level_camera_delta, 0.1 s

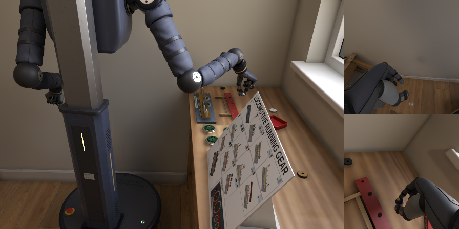R 354 583 1277, -6 100 -3, 88 6 47, 8, tips 15 30 124, 15 61 125, 7 45 63, -10 43 56, -22 42 51. L -590 712 1340, 0 100 0, 59 0 -81, 10, tips 15 -29 124, 15 -64 126, 6 -44 74, -10 -40 66, -22 -39 59. Base. Camera 1418, 0 49 87, 100 -1 0

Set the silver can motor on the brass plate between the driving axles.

R490498498514498508492t501514496i502486495m500500500r500500500l501500500 L500500500t500500500i500500499m500500499r500500500l500500500 B500500500
